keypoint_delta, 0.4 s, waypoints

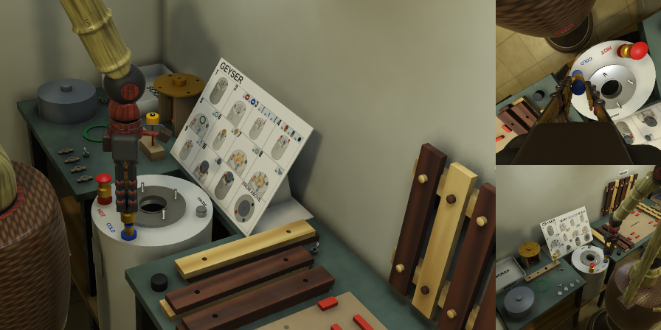R -203 864 1194, 0 100 -1, -8 1 100, 28. Base. Camera 986, 4 54 84, 100 -7 0

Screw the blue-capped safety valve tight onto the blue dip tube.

R501501499499499506500499493 B499501500
